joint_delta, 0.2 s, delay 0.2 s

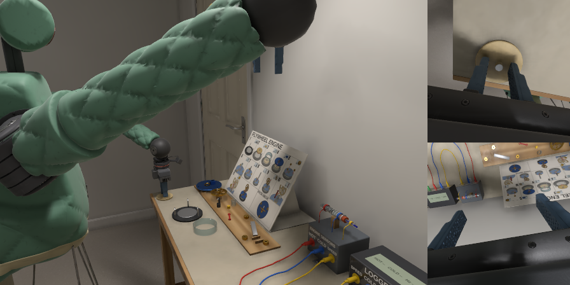R joints 122 34 -96 96 -63 99 -117, 735 -85 560, 0 0 -100, 0 100 0, 110. L joints 94 77 -122 133 70 -69 57, 497 388 23, 0 0 -100, -4 -100 0, 32. Torso joints 688. Base. Camera 178 -965 615, 37 89 -26, 92 -40 -5

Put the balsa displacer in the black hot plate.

L500501500501498500501493 B500500500
